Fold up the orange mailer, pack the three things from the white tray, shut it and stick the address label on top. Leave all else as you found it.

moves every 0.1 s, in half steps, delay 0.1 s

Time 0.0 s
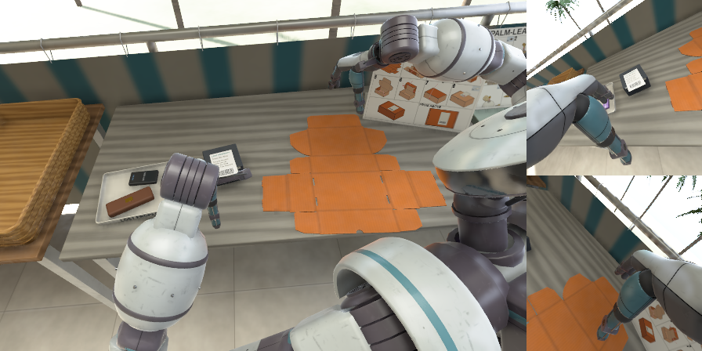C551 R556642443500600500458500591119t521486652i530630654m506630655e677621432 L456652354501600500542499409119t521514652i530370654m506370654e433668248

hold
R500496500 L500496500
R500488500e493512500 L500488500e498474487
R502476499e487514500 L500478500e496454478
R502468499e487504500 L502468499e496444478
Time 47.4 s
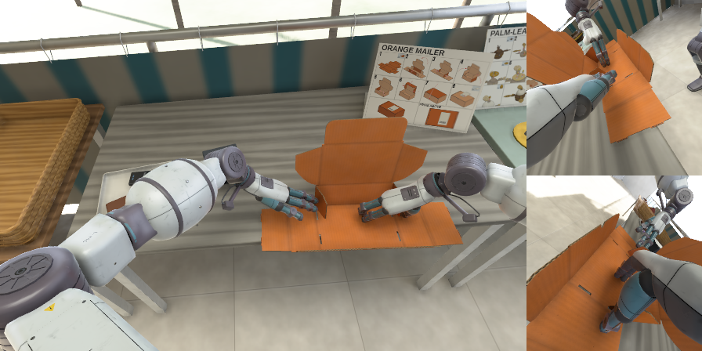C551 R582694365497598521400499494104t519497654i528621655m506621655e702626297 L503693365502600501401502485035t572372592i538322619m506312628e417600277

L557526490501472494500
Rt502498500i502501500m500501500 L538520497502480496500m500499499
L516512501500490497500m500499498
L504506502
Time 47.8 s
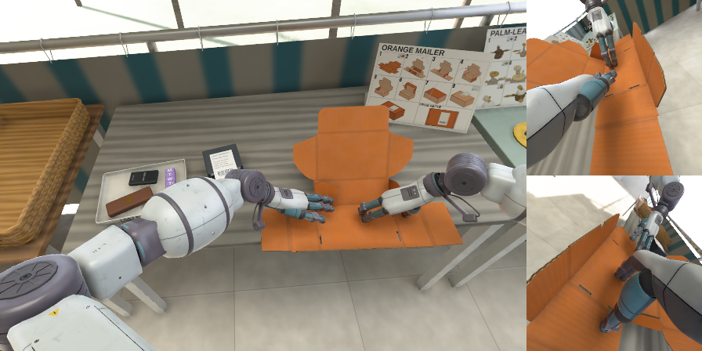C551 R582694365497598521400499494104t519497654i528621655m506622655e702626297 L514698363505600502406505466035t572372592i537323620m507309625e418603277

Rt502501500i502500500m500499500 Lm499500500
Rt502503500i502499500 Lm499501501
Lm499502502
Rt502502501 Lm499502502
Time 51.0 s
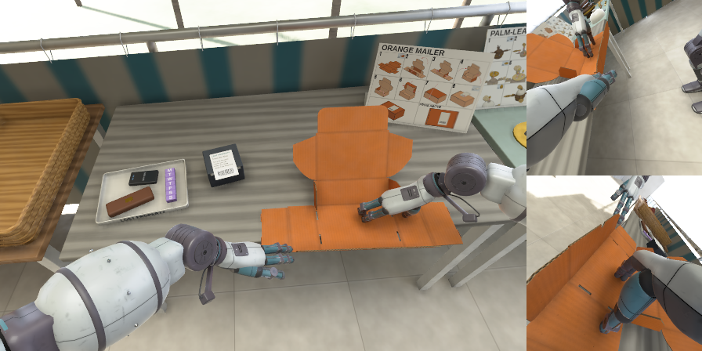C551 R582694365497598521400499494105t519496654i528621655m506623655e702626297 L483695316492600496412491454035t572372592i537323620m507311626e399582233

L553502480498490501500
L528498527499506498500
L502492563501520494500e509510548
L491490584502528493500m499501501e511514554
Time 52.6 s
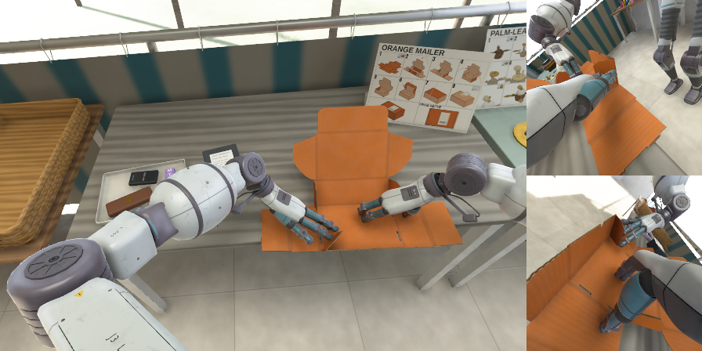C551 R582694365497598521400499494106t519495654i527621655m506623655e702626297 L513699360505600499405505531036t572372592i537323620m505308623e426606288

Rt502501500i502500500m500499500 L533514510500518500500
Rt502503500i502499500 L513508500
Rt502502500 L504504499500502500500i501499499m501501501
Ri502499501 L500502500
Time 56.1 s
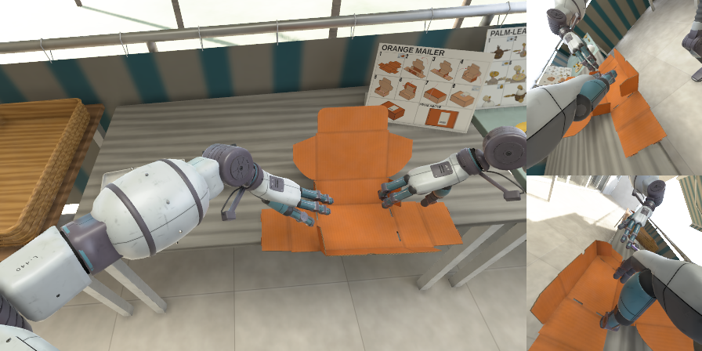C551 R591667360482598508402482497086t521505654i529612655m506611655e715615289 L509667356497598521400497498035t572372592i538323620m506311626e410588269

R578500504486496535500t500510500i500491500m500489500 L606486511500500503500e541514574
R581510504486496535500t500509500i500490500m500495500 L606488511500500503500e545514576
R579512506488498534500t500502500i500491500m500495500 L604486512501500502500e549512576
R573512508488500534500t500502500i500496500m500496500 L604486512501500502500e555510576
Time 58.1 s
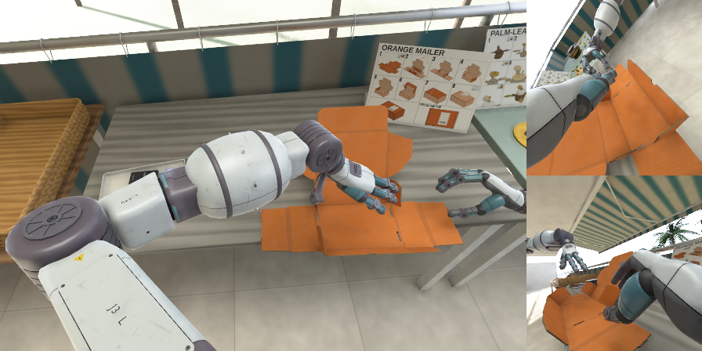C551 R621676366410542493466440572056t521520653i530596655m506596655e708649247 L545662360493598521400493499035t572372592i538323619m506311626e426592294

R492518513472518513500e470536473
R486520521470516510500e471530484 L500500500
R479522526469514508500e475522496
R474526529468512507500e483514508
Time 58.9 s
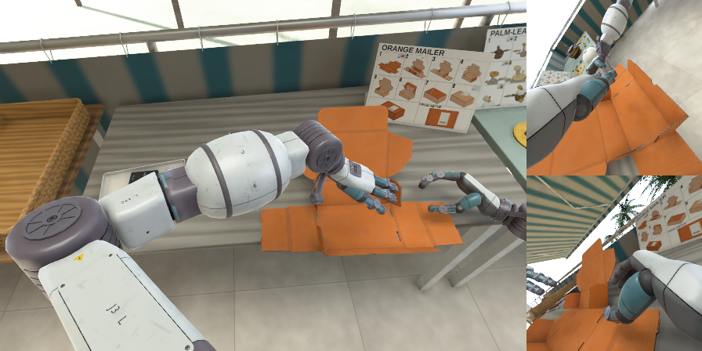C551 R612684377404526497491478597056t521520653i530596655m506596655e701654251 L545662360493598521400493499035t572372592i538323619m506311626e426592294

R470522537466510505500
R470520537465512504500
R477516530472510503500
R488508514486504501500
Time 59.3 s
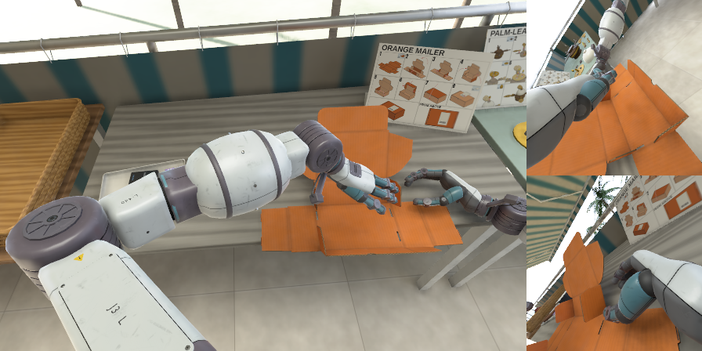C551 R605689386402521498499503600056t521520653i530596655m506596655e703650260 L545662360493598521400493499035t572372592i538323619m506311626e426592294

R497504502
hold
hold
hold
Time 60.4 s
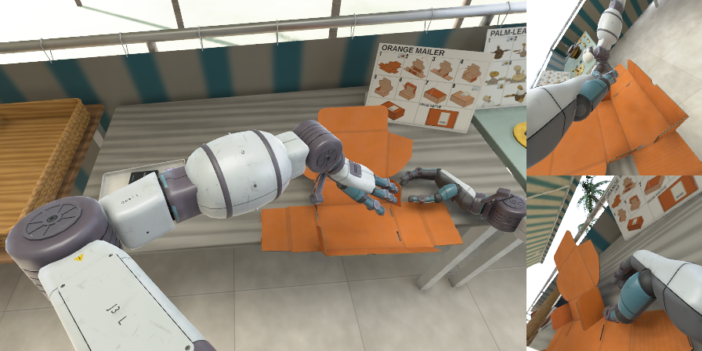C551 R604689386402521498499507600056t521520653i530596655m506596655e703649262 L545662360493598521400493499039t585382598i536329627m506315631e426592294

Lt456606551i495535521m499547520
Lt432589528m500535511
Lt442554506m500520503
Lt470525497
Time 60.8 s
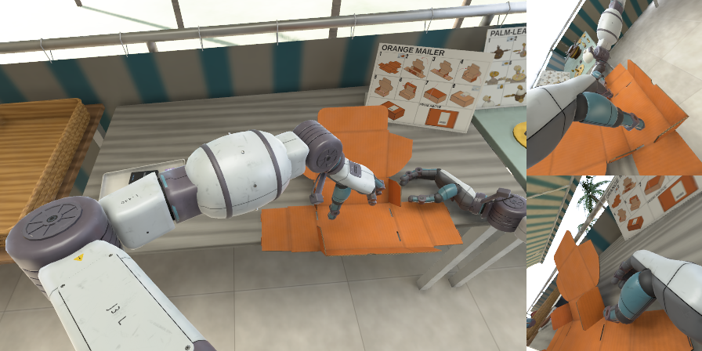C551 R604689386402521498499507600056t521520653i530596655m506596655e703649262 L545662360493598521400493499111t542498656i530369653m506366654e426592294

Lt488510497
L513508500500498503500t495497500i499507501m500504500
L537530502499498506500t497491501i499510501m500507500
L544544505499498506500t499489501i500511501m500509501
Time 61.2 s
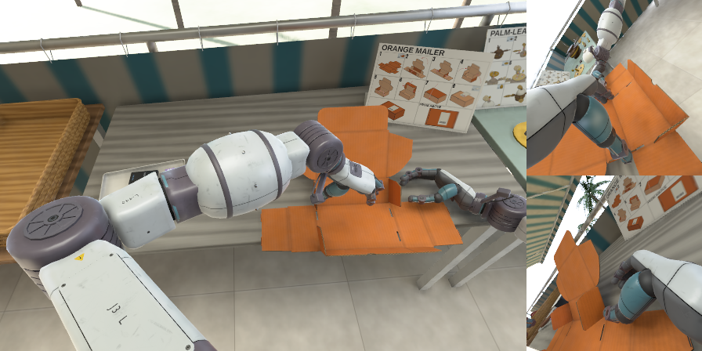C551 R604689386402521498499507600056t521520653i530596655m506596655e703649262 L547663360492597521400492498116t522510653i530375654m506372654e429594297

L526538505t500489500i500510500m500510500
L508526504t500490500i500510500m500510500
L500524500t500490500i500510500m500510500
L498524501t500490500i500510500m500510500
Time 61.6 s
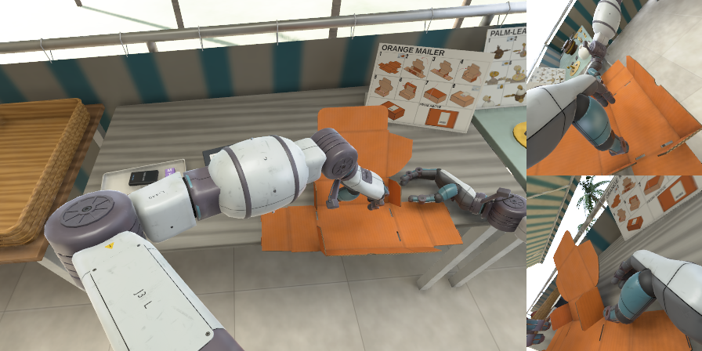C551 R605689387402521498499507600056t521520653i530596655m506596655e703649262 L552671361490597520401490497088t522495653i530389655m506385654e433598300

L501524504502500499500t500489500i500511500m500511500
L501524504500500497500t500490500i500510500m500511500
L501526502t500498500i500505500m500510500e502506499
L500524503t500498500i500503500m500505500
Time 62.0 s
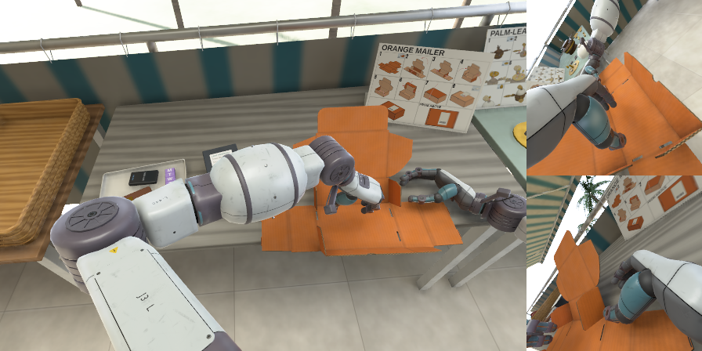C551 R604689387402521498499507600056t521520653i530596655m506596655e703649262 L552677361491598520400491497062t522483654i530402655m506399655e433600299

L500522503502500499500t500498500m500503500
L501526502t500497500m500502500
R496500501 L502524503t500497500i500503500m500502500
R486500501 L501526502500500497500t499500500i501500500m500501500
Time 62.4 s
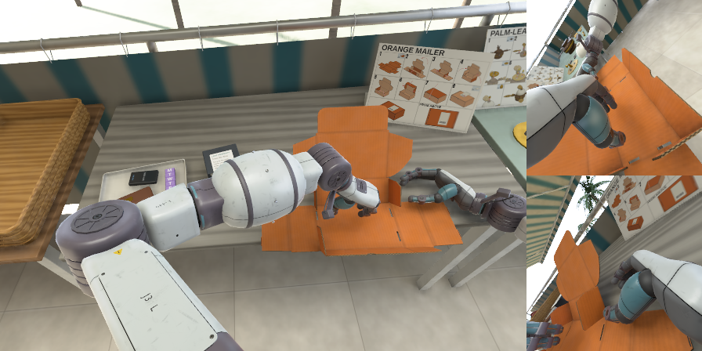C551 R604689386402521498499507600056t521520653i530596655m506596655e703649262 L552682362491597521400492497057t522481654i530404655m506404655e434602299

R473502500 L500530503499500496500t500499500i500499500
R463502500 L497534502498500494500i500499500
R460500500e491504514 L498536504498500494500
R463500500e491502514 L497540502498500494500
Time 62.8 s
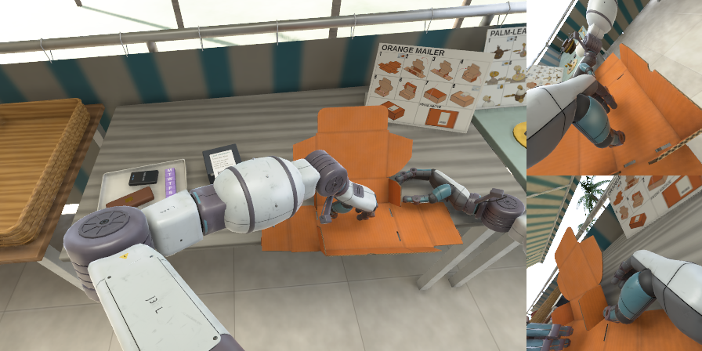C551 R598690387402521498499507600056t521520653i530596655m506596655e701650264 L553689362495598520400495497056t522480654i530404655m506404655e435607298

R466500501e490504513 L498542504497500492500
R467500500e488504511 L500536503497500492500
R469502498e491504512
R476502501e494504509 Li500496501
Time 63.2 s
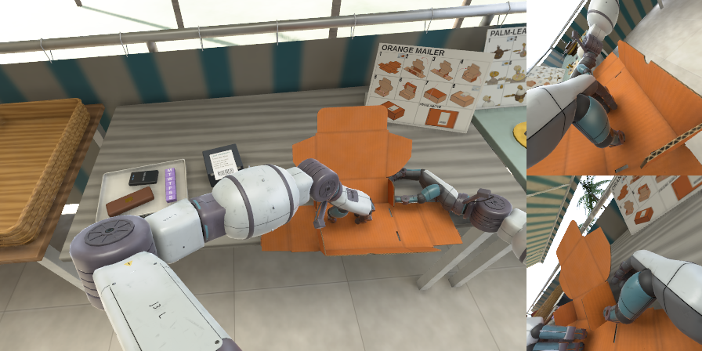C551 R591689386402521498499507600056t521520653i530596655m506596655e699651266 L553694363501598518400501497054t521480653i529407654m506404655e435609296

R487504502e496502505 Lt500501500
Re500500503 Li501496501
Li501495501
L496522501
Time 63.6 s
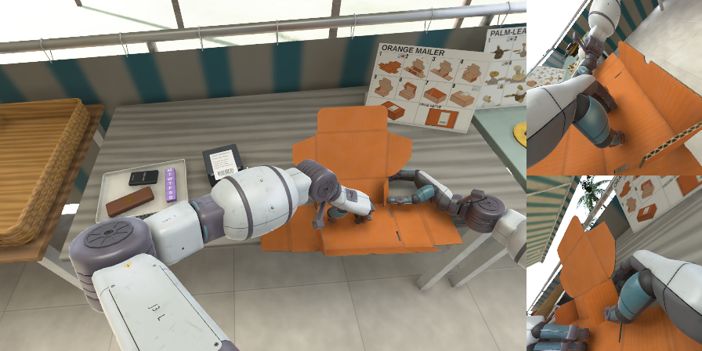C551 R588690386402521498499507600056t521520653i530596655m506596655e698652267 L553694363501598517400502497054t521480653i529407654m506404655e435609296

Li501494501
Li501494501
R500500507 Li501493501
Lt501502500
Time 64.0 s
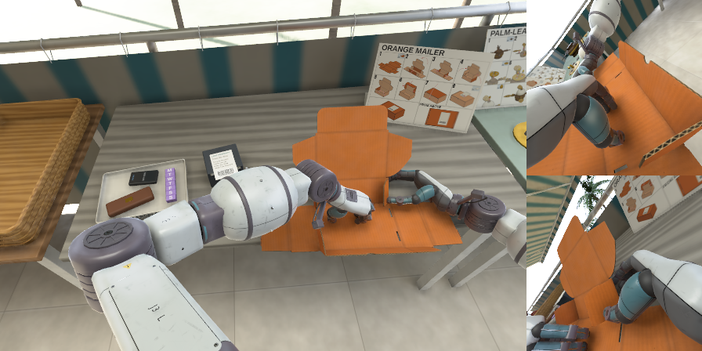C551 R588690386402521498499507600056t521520653i530596655m506596655e698652267 L553694363501598517400502497054t521479653i530406654m506404655e435609296

Li501492501
R500500503
hold
Li501491501
R499498498503500500500 Lt500503500i501491502
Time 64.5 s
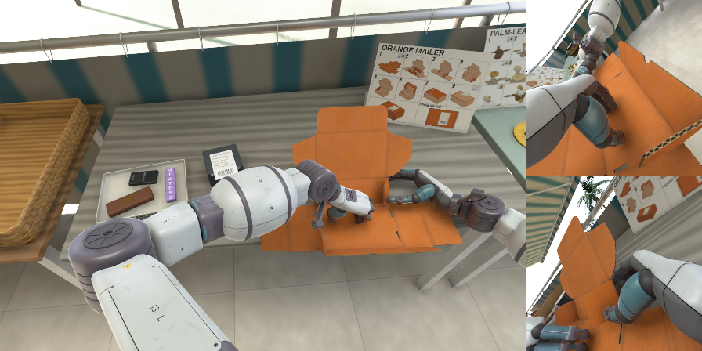C551 R588689386402521498499507600056t521520653i530596655m506596655e698651267 L553694363501598518400502497054t521479653i530406654m506404655e435609296

R495494486509500496500
R492490476516502491500 Li501490502
R491490472519504488500 Lt500500501
R490496470520502487500 Lt500499500
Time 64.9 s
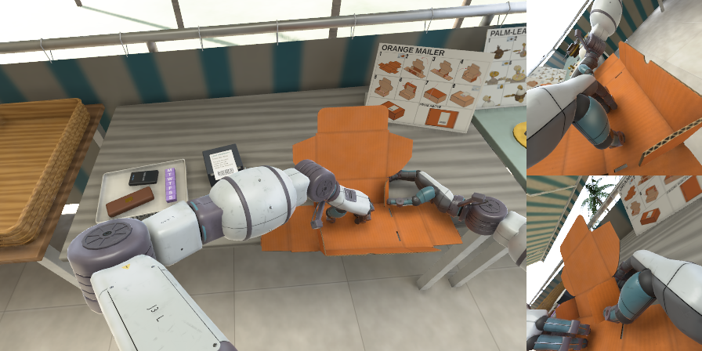C551 R587688383403526501500498600056t521520653i530597655m506596655e700652262 L553694363502598517400503497056t521482653i530406655m506404655e435610296

R490500470523502488500 Lt500499500i501489500
R487506470525504486500i500499500
R487512470526504485500 Lt500499500
R489510476523502488500i500498500
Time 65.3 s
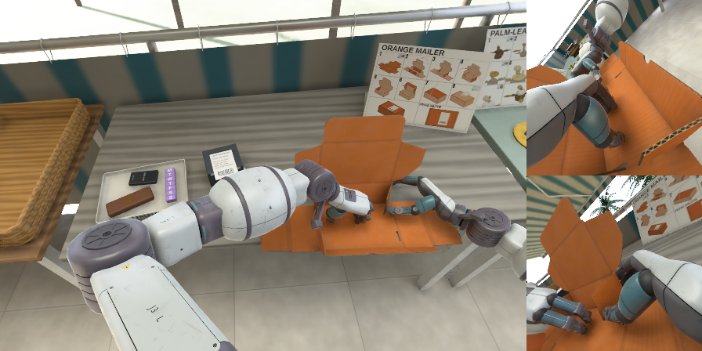C551 R585688376407535509502480598057t521520653i530597655m506596655e697657253 L552694363502598517400502497056t521481653i530405654m506404655e435609296

R493508488512500493500 Li501489501
hold
Ri500497500
Lt500499500
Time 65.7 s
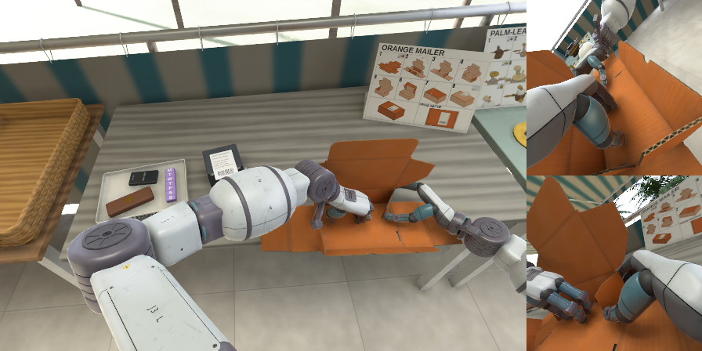C551 R584689373409539512501472596056t521520653i530597655m506596655e695660249 L552694363501598518400502497056t521480653i530405654m506404655e435609296

hold
Li501489501
R501504502e502500499
Re502500499
Ri500497499 Li501488501
hold
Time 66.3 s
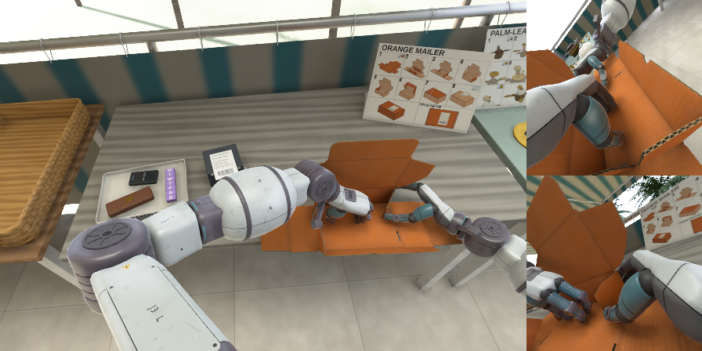C551 R584690373408538512501472596056t521520653i530596655m506596655e695660249 L552694363501598517400502497056t521480653i530404654m506404655e435609296

hold
R501506502 Lt500499501
R501512502
R501516502
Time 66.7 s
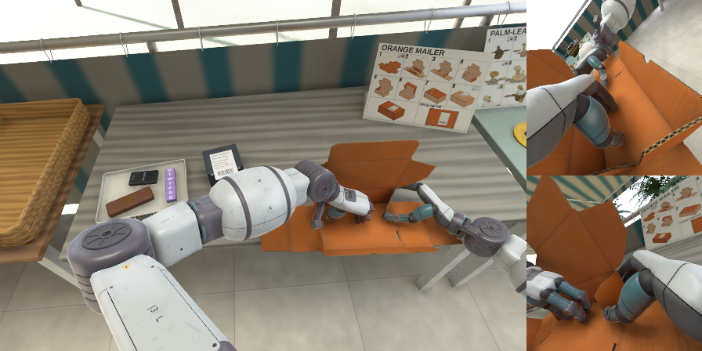C551 R584690373408538512501472596056t521520653i530596654m506596655e695660249 L552694363501598517400502497055t521480653i530404654m506404655e435609296

R501518502 L503520500i501488501
R498520501i499498500 L502506499499500506500
R498520501 L502484499t500501499i501487501m500499500
L496448498t500505499i501488500m500495500e489466506
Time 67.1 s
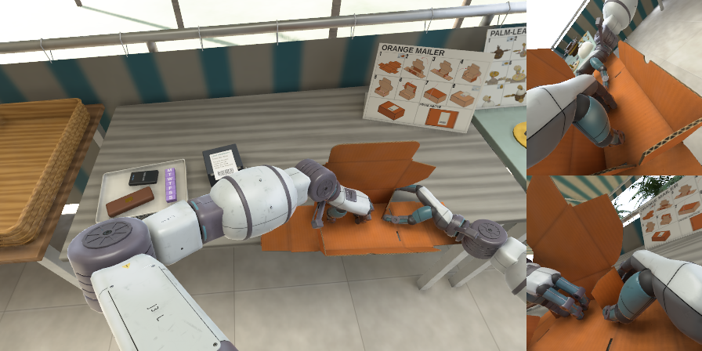C551 R584693373408538512501472596054t526521653i529596654m506596655e692663247 L552693362500599517400500497059t521479654i530396655m506404655e435609297

Rt493498500i500499501 L485412496497500500500t500509499i500498499m500492500
Rt490497500 L468404491491500492500t500511500i499500499m500490500
R497508500t489497500 L455414486488502484500t500509500m500491500
Rt488497500i501499500 L440428487487502480500m500495500
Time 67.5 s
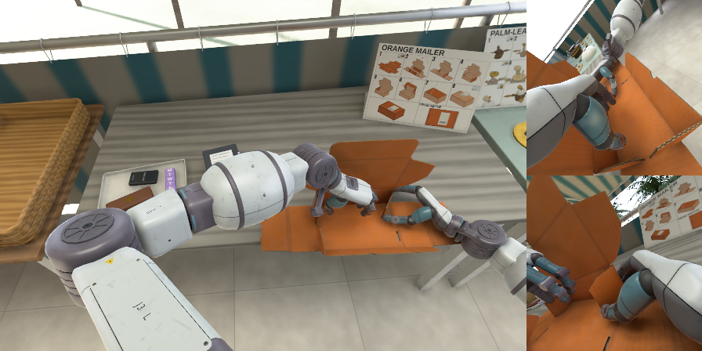C551 R584694373408538512501473596054t528522653i529596655m506596655e692663247 L548676361503599514400504497077t521489653i530391655m506394655e427600292

Rt487497500 L429444486486502481500
Rt486496500 L417466482485502484500e453486438
Rt485496499i500499499 L408484481486502485500e456488435
Rt484495499e491506494 L402496479486502485500e460494433
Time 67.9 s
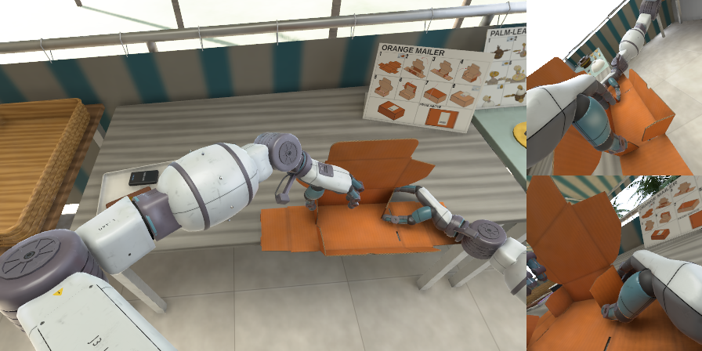C551 R584693373408538511501473596054t527522654i530596655m506596655e692662248 L532665357516599505401516498081t521493653i530391654m506391655e417597279

Rt484495499 L399502478489502486500e465496434
Rt483495499 L405512476492500486500e468498434
Rt483495499 L414520472495496484500e471498434
Rt482495498 L426532465498494481500
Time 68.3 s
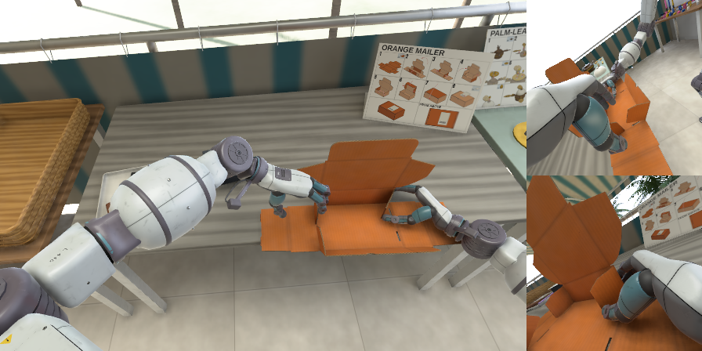C551 R584693373408538511501474596054t525521653i530596654m506596655e693662248 L512665351528596498404527497082t521493653i530391654m506391655e409596264

Rt481494498 L436540461503490478500
Rt481494498 L445550456507486472500
Rt480494498i501499500 L452556453510484470500
R500514500t480494498 L460560453511484472500
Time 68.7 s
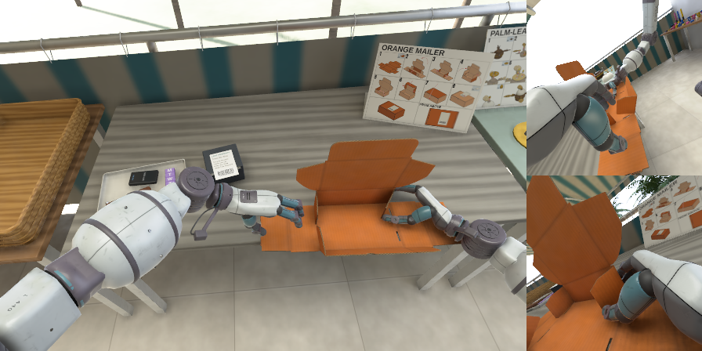C551 R584693373408538511501474596055t524521653i530596654m506596655e693662248 L499674343545589505411545490082t521493653i530391654m506391655e404598246

Rt479494498 L462558456512484473500
L472544469509486478500
Rt478493498 L484530482504490485500
L490522487502494489500e505522476
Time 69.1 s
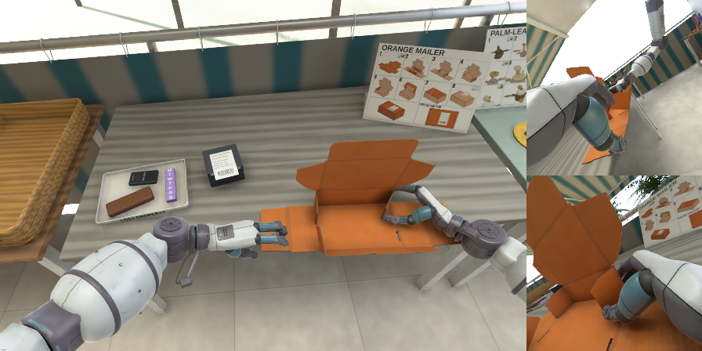C551 R584693373408537512501474597055t524521653i530596654m506596655e693662248 L493683335559579517423562485082t521493653i530391654m506391655e404601236

Rt478493498 L492522486503494490500e508536467
Rt477493497i499499500 L492522486502494489500e510544460
L492522486498492487500e515552456
L492522486496490485500e520556453
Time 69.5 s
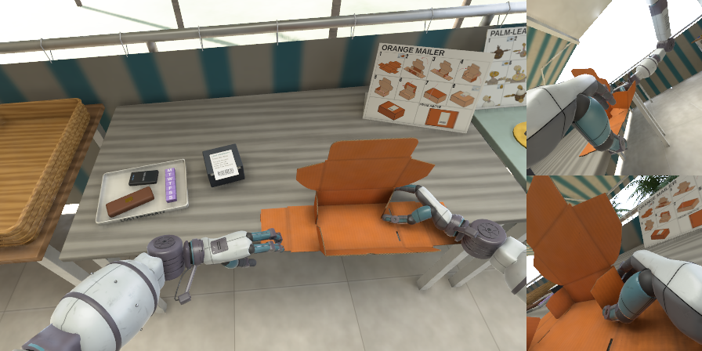C551 R584693373408537511502474597055t523521653i530596654m506596655e693662248 L491688331565573521429568482082t521493653i530391654m506391655e406610228

Rt477492497 L494524485495488484500e524558449
Rt477493497 L496524485490486480500e529560448
Rt476492497 L499524486486484478500e533564448
L505522486482482476500e536564448
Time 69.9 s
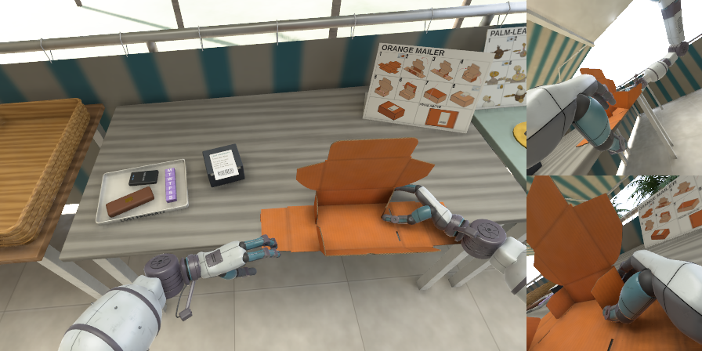C551 R584693373408537512502474597055t523521653i529596654m506596655e693662248 L490692328572565523441576471082t521493653i530391654m506391655e412623217

Ri500499501 L506520488479482476500e538560447
L507516490479482476500e542556449
R502518499505500496500t476492496 L509518488479482476500e543554448
Ri501498500 L507516490479482476500e544550449
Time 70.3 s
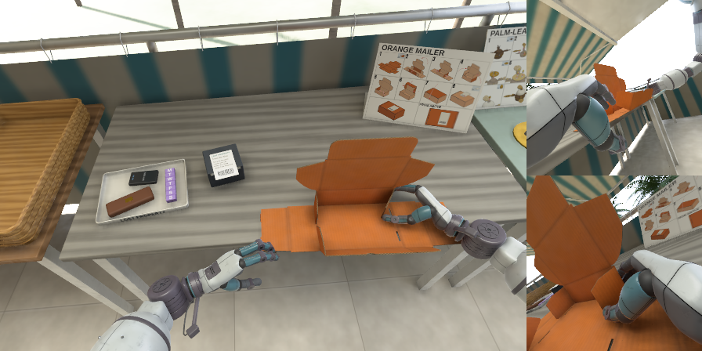C551 R584692373408537512502474597055t522520653i529597655m506596655e693662248 L491695325580555525461579452082t521493653i530391654m506391655e421635206

L509516488479482476500e547548450
R501516502t477491497i501497499 L510512490479482476500e547544450
Rt477491497 L510514490479482476500e548542451
Ri500498499 L510512490479482476500e550540450
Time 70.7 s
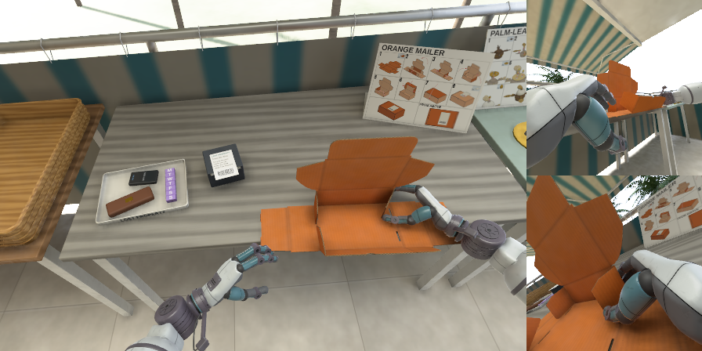C551 R584693373408537512502474597055t522520653i530596655m506596655e693662248 L493698322586543527483575436082t521493653i530391654m506391655e431645195

Rt477491497 L508510491479484476500e551536452
L508512491479482476500e552532453
Rt477490498 L508510491480482477500e552528453
L507514492482484479500e554530459
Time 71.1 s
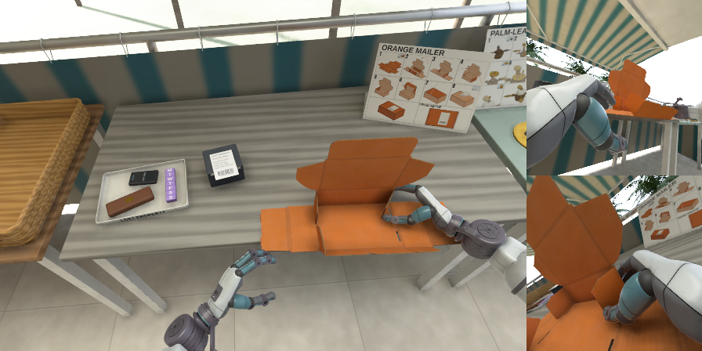C551 R584692373408537512502474597056t522520653i530596654m506596655e693662248 L494700320589532533505565424082t521493653i530391654m506391655e441652185

Rt478491498 L505522496483486480500e558534467
Rt478490497 L501538504489490486500e562542486
Ri499498500 L494552512495494494500e565550504
L492554523e560550523
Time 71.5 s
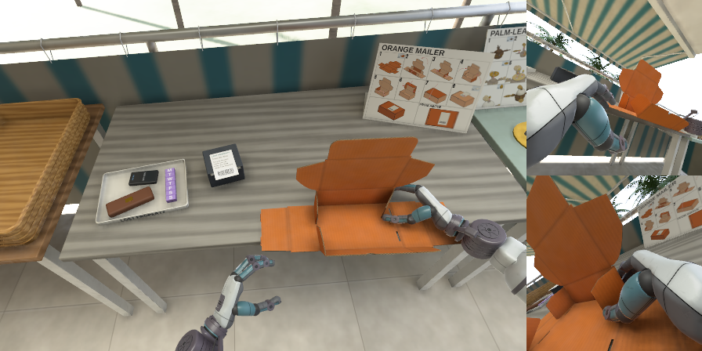C551 R584692373408537512502474597055t522520653i530596654m506596655e693662248 L495705319589524538519555419082t521493653i530391654m506391655e455661181

Rt479490497 L495546534e549544536
L499528548498500501500e544540542
Rt479490497 L502514556e545538544
L503504540e531524532
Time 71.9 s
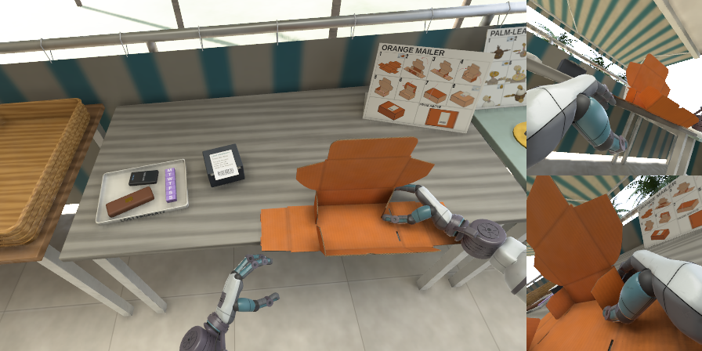C551 R584692373408537512502474597056t522520653i529596655m506596655e693662248 L494713327589524538520554419082t521493653i530391654m506391655e465670190

Ri501499500 L500502517e511508512
Rt480490498 Le502500499
hold
L501498502
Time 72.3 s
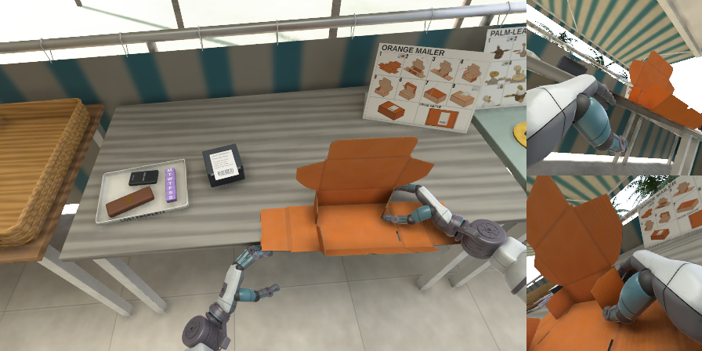C551 R584692373408537512502474597056t522520653i530596655m506596655e693662248 L494714331589524538520554418082t521493653i530391654m506391655e467671192

L502476506e508502491
L503446510501500502500e509500486
L507430510502500503500e496492481
Rt481489498 L510428507504502505500m500497500e484486482
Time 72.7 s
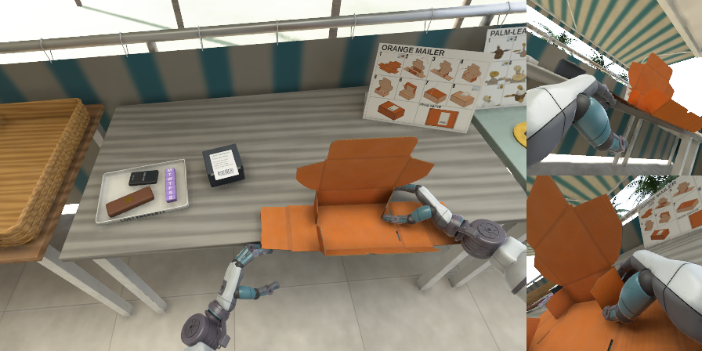C551 R584692374408537512502474597056t523520653i530596655m506596655e693662248 L495706332589525538519555419080t521493653i530391654m506394654e467671189

L518430504506502505500e480484483
Ri499499500 L525430504506502505500e481486484
L535436504506504505500e486490488
L544442505506504505500
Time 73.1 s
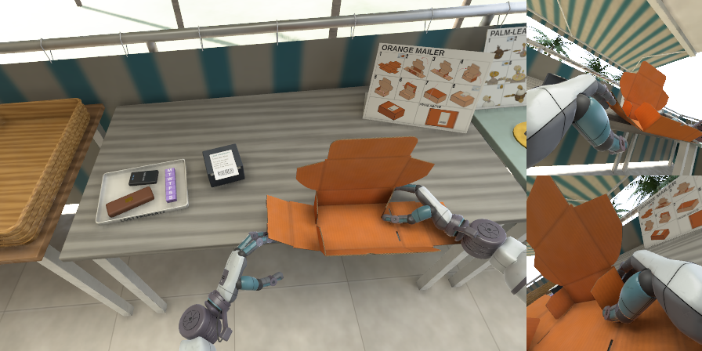C551 R584693374408537512502474597056t523520654i530596655m506596655e693662248 L499691333588528538516559421082t521493653i529391654m506391654e463667185

Rt481489497 L551450504508504507500
L556456505509504508500
Ri500499499 L561462504509504508500e498500504
L566470505509504508500
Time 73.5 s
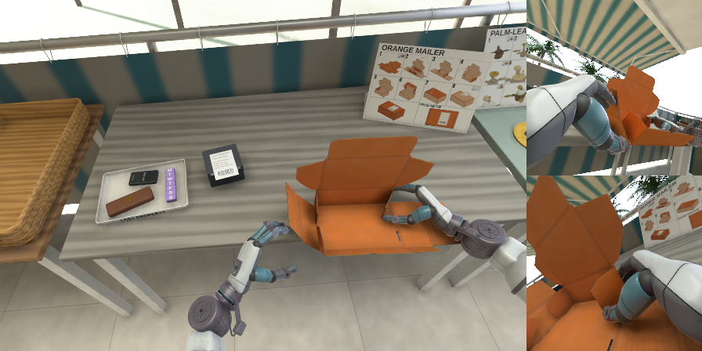C551 R584693374408537512502474596056t523520653i529596655m506596655e693662248 L510680333588531537510564424082t521493653i529391654m506391654e462667185

Rt482490498i501499500 L569480506507504510500
L572490506507506510500
L572500509510506510500e511512522
Ri500498500 L568506514510506510500e510514527
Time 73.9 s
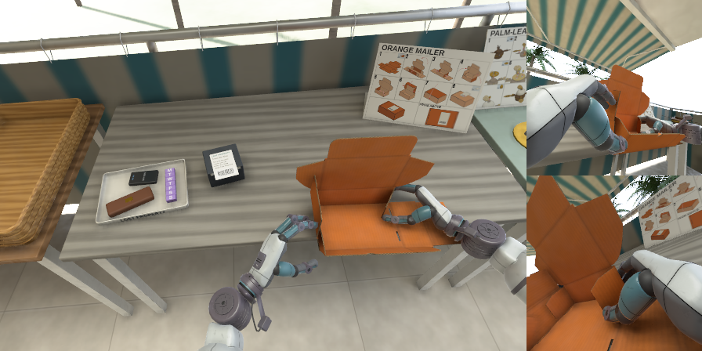C551 R584693374408537512502474596056t523520653i530596654m506596655e693662248 L525676334587535536502569428082t521493653i530391654m506391654e464669188

L548502521503508510500i501500501e489506538
L526498531494510509500e460492550
L512494536492510509500e440482560
L506492538490512507500i499501499m500501500e438478564
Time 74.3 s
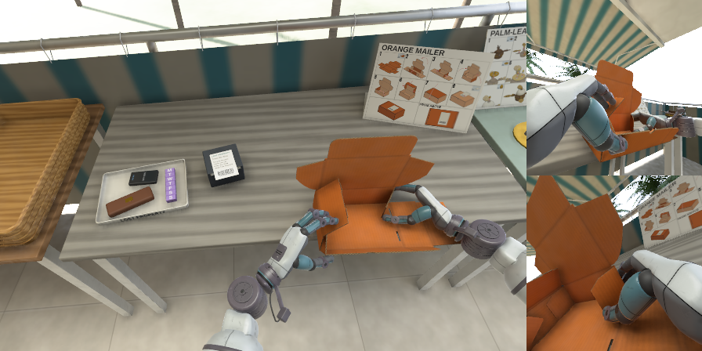C551 R584693374408537512502474596056t523520653i530596655m506596655e693662248 L534676339586540531493570428083t521494653i531390655m506390654e458668198

Rt482491499 L505492536490512507500e440474567
L506490535489512508500
L510496530488514514500
L512498523488516521500m499500501
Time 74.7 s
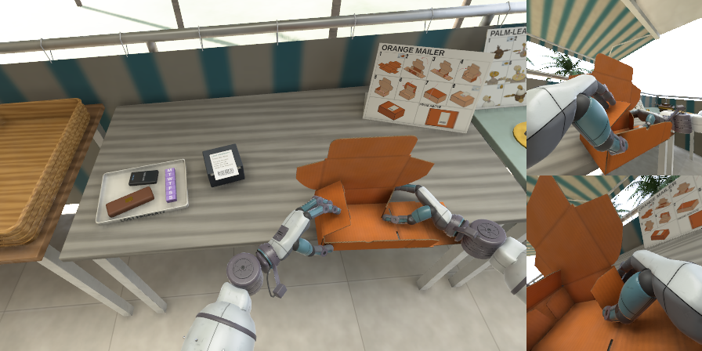C551 R584693373408537512502474596056t523520653i530596655m506596655e693662248 L536674345586547520483564425083t521495653i530391654m506391654e445662213

L515502516486516525500
L516506511484516529500t500496501
L514510509481512532500
Rt482490498 L512512509481508532500
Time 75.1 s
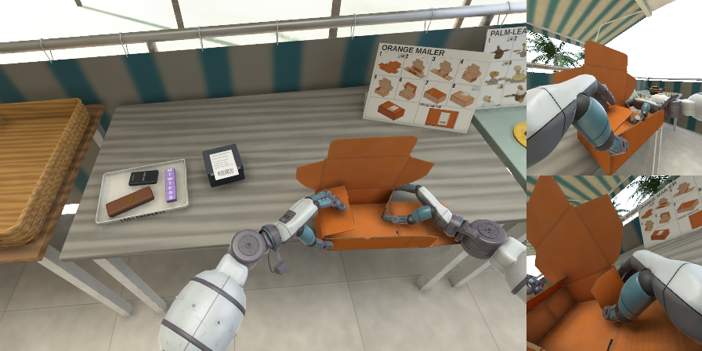C551 R584693373408537512502474596056t523520653i530596655m506596655e693662248 L538675347576564505462550422084t522495653i529391654m505391655e428645231

L510514510481502532500t499496500
L509516508482498533500m500501500
Ri499497500 L506514508486492535500t498497499
L503516508489488536500m501500500
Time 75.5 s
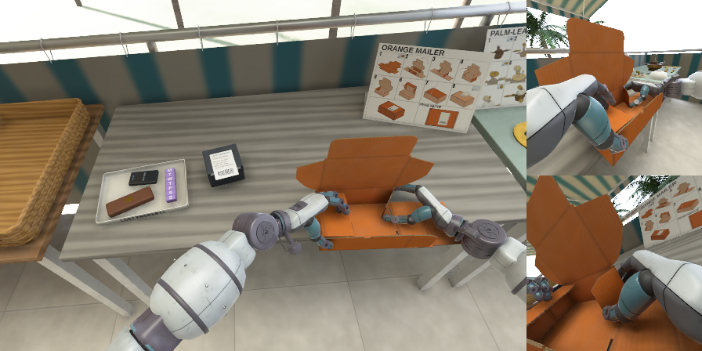C551 R584693373408537512502474596056t523520653i530596655m506596655e693662248 L540679348559581494452529417081t523492654i529391654m506391655e422634244

L499512506494490532500t497499500
L497510502497494530500
Ri500498500 L492508499502506523500t497500500m499500500
L487504492506522515500t498500500
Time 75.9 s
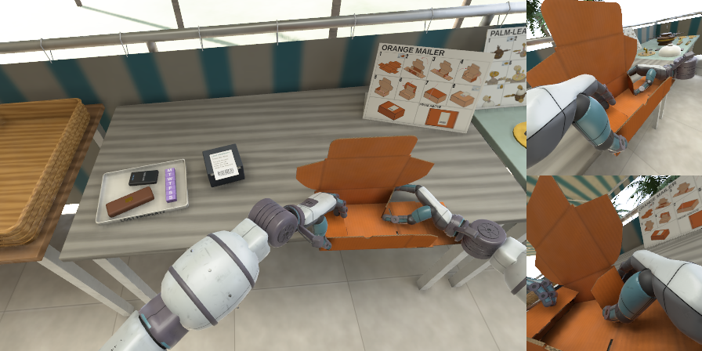C551 R584693373408537512502474596056t523520653i529596655m506596655e693662248 L539681348539592494452515414081t521492653i529391654m507390655e423635249

L482502489508530511500t499501500m498502500
Ri501498500 L482502489508532511500t500501500m498504500
L484502492510534510500t501501500
Ri501498499 L485502496510532510500t502501500m499505500
